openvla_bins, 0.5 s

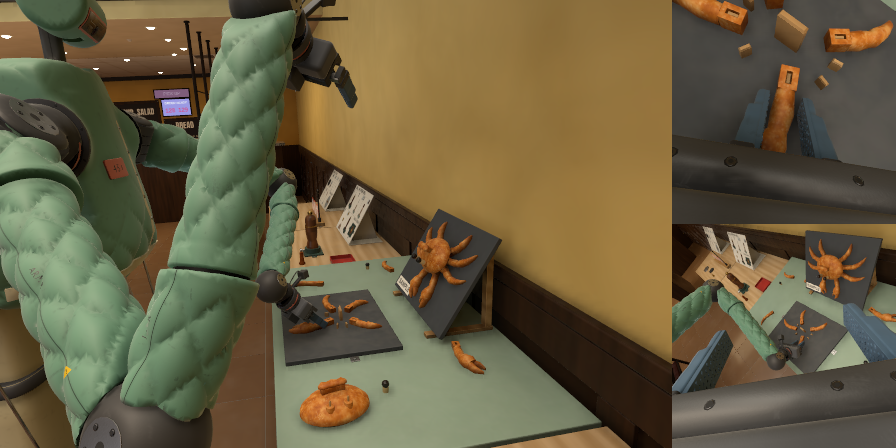R -27 -228 709, 29 21 93, 86 37 -35, 110. L -48 289 1234, 61 58 54, 56 17 -81, 29. Camera 1469, -6 -97 -24

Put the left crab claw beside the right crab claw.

128 128 128 128 128 128 255 163 102 103 125 109 124 68
